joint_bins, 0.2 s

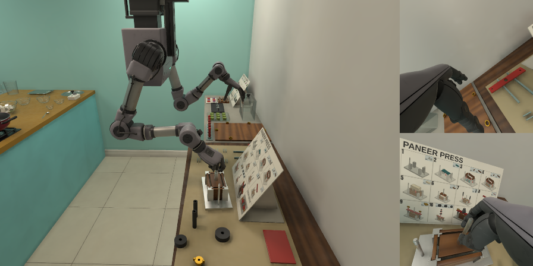R joints -29 1 124 0 -53 31, 338 -262 159, 14 29 -94, 92 -40 2, 16, tips 14 31 124, 22 61 126, 5 63 125, -12 42 56, -28 40 51. L joints 7 3 131 3 -101 2, 449 280 335, 0 0 -100, -100 0 0, 96, tips 15 12 123, 26 -105 124, 5 -106 125, -16 -106 122, -40 -102 103. Torso joints 683. Base. Camera 307 -1250 788, -5 91 -41, 100 5 0

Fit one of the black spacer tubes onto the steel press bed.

129 129 145 129 110 129 89 128 123 128 129 133 128 128 133 128 128 127 131 128 127 131 128 128 128 128 128 128 255 128 128 128 128 128 128 128 128 128 128 128 128 128 128 128 128 128 128 128
